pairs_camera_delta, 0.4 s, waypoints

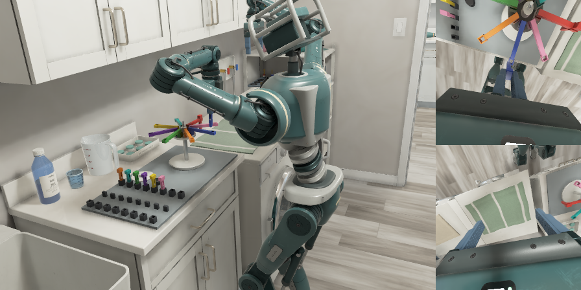R 166 -432 1743, 6 93 37, -53 35 -77, 110. L -25 -133 1457, 1 92 39, 41 -36 84, 13. Base. Camera 680, -6 -93 -37

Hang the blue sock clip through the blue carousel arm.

R: position x=+0 y=+0 z=-1 | L: position x=+4 y=+6 z=+10 rotation rx=+0.6 ry=+2.4 rz=+0.7 grip=-13 | base forward=+0 left=+0 turn_left=+0.0
